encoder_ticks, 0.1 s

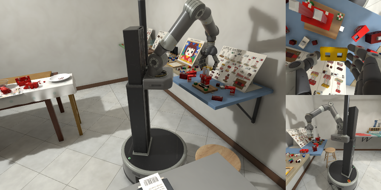R joints 18 33 67 113 -55 68 -90, 450 280 931, 0 1 -100, -74 67 0, 83, tips 0 -53 176, 30 52 178, 0 53 178, -30 51 178. Torso joints 684. Base. Camera 209 -1232 1427, -19 87 -45, 98 18 -7
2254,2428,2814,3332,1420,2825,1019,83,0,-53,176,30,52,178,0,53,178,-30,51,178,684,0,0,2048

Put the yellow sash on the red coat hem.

2342,2372,2862,3350,1472,2849,1007,69,0,-47,175,30,50,178,0,48,178,-30,49,178,685,0,0,2048
